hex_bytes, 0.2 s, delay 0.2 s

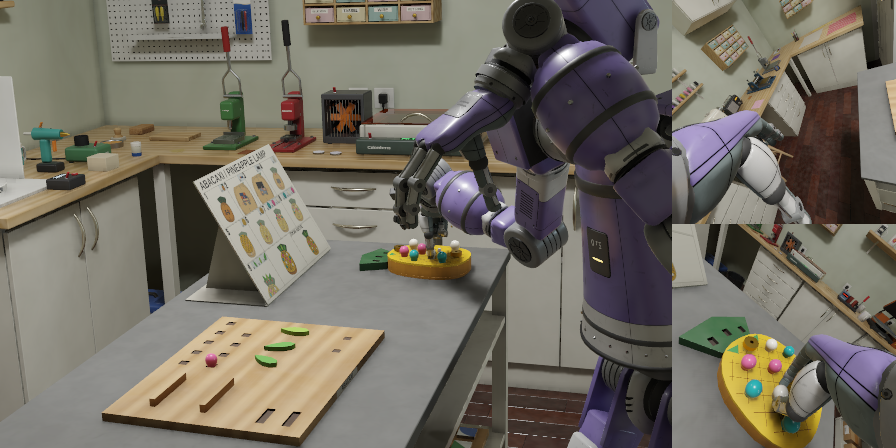R 188 654 2170, 0 100 2, 17 -2 98, 6, tips 15 32 124, 16 61 125, 7 45 63, -10 43 56. L 118 289 1122, 0 100 0, 93 0 37, 96, tips 15 12 123, 21 -106 124, 4 -106 125, -13 -107 122. Base. Camera 1569, -1 26 97, 100 4 0

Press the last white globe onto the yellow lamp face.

7FE8007B5800800800FFF7D66AD88D7BF95A8A7800800800800800800800800800800800800000800800800800800800800800800800800800800800800
